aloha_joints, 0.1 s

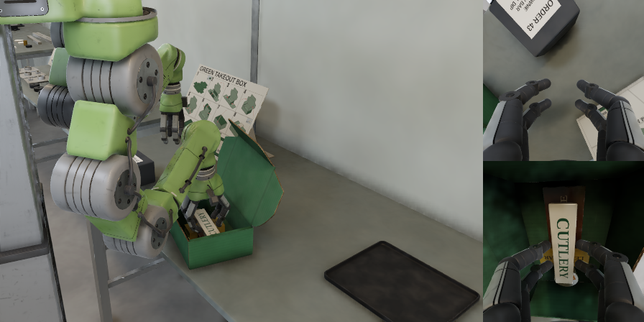R joints -48 -29 52 86 137 126 4, 313 68 851, 8 11 -99, -100 0 -8, 38, tips 18 -27 147, 18 27 147, -18 27 147, -18 -27 147. L joints 45 -29 81 62 117 151 -46, 338 457 938, -1 0 -100, 48 88 0, 40, tips 18 28 146, 18 -28 147, -18 -28 146, -18 28 147. Torso joints 738. Base. Camera -29 -937 1522, 36 83 -42, 92 -39 1
[0.785, -0.512, 1.410, 1.086, 2.046, 2.634, -0.804, 0.31, 0.018, 0.028, 0.146, 0.018, -0.028, 0.147, -0.018, -0.028, 0.146, -0.018, 0.028, 0.147, -0.837, -0.504, 0.901, 1.504, 2.384, 2.201, 0.064, 0.30, 0.018, -0.027, 0.147, 0.018, 0.027, 0.147, -0.018, 0.027, 0.147, -0.018, -0.027, 0.147, 0.738, 0.000, 0.000, 0.000]

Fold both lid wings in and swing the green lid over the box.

[0.785, -0.512, 1.410, 1.086, 2.047, 2.634, -0.804, 0.32, 0.018, 0.028, 0.146, 0.018, -0.028, 0.147, -0.018, -0.028, 0.146, -0.018, 0.028, 0.147, -0.837, -0.504, 0.901, 1.504, 2.384, 2.201, 0.064, 0.35, 0.018, -0.030, 0.147, 0.018, 0.030, 0.147, -0.018, 0.030, 0.147, -0.018, -0.030, 0.147, 0.738, 0.000, 0.000, 0.000]
